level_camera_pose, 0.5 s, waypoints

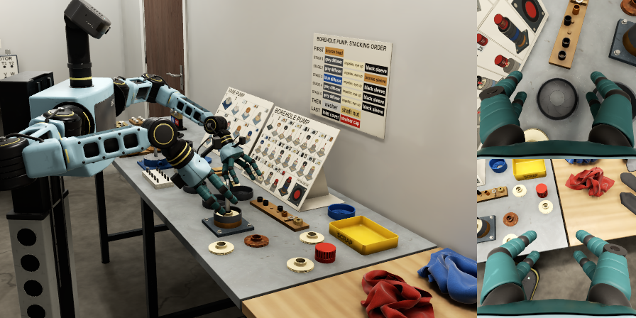R -37 467 1168, 61 77 19, 29 0 -96, 56, tips 19 -36 131, 19 36 131, -19 36 131, -19 -36 131. L 23 637 1782, 47 76 -44, -68 -1 -73, 100, tips 19 58 131, 19 -58 131, -19 -58 131, -19 58 131. Base. Camera 708, 0 30 95, 100 0 0
R491617542561577519529500404056t500500500i500500500m500500500r500500500 L506659695547576456432499427100t500500500i500500500m500500500r500500500 B500500500

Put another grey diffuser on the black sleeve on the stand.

R491617542561577519529500404057i500501500m500501500 L505663696547577456432500427100 B500501500
